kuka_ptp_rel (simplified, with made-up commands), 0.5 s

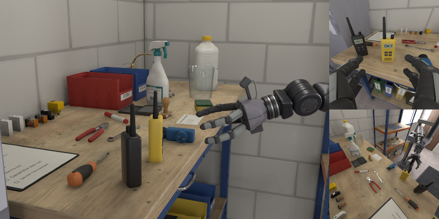R joints -27 62 95 -22 -19 113, 838 367 996, 90 32 -30, 34 -94 0, 95, tips 18 -55 146, 18 55 147, -18 55 147, -18 -55 147. Torso joints 741. Camera 649 1218 1256, 32 -92 -24, -94 -33 1

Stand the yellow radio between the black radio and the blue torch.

PTP_REL {A1 -0.16, A2 -1.1, A3 -1.1, A4 -1.20, A5 0.32, A6 1.14}
SET_torso({t1 -1.8})
